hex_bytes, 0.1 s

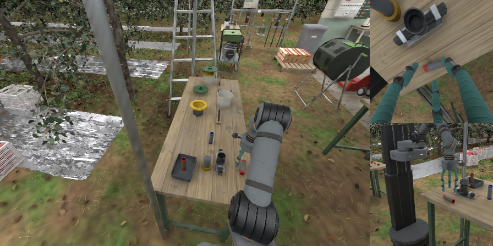R 336 766 544, -1 100 1, -1 -1 100, 74. Base. Camera 848, 0 65 76, 100 0 0

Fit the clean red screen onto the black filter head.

7ED8288058017FDADA6B9800800800
